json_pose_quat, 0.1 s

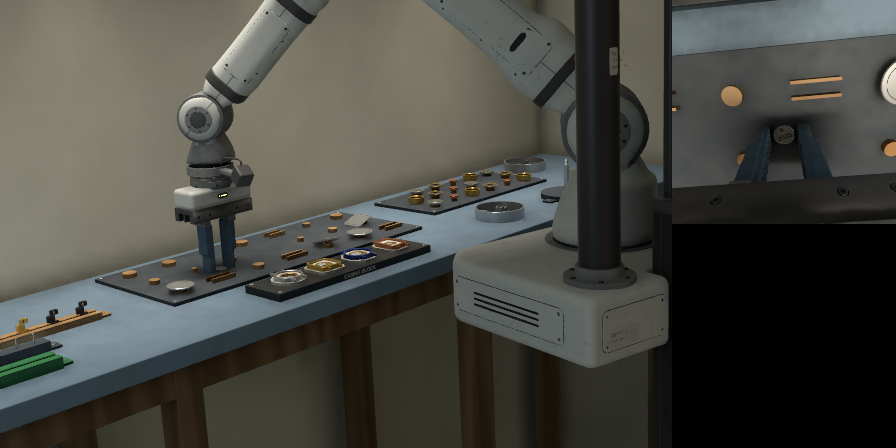R 449 414 12, 0 0 -100, -18 98 0, 26. Camera -1034 1130 454, 82 -52 -23, -54 -84 -6
{"arm": {"position": [0.449, 0.414, 0.012], "rotation": [0.000, -0.091, 0.996, 0.000], "gripper": 0.026}}

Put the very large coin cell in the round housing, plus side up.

{"arm": {"gripper": 0.018}}
